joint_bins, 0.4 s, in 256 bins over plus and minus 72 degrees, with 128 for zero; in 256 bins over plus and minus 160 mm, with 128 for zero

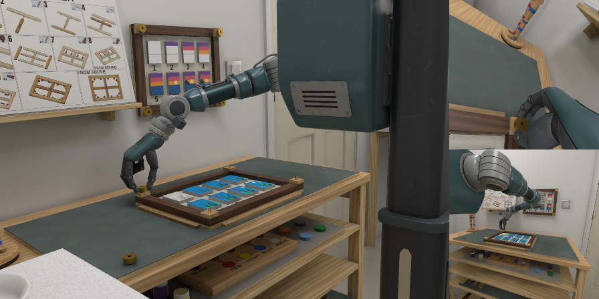R joints 80 22 -99 83 84 -39 -5, 569 91 65, 1 -1 -100, 40 92 0, 19, tips 14 30 125, 24 64 126, 6 64 126, -9 40 59, -21 40 53. Torso joints 700. Base. Camera -318 698 357, 68 -71 -19, -73 -69 -4

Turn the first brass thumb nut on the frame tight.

120 126 136 143 67 98 222 10 129 128 128 128 128 128 128 128 128 127 129 127 128 129 127 128 128 128 128
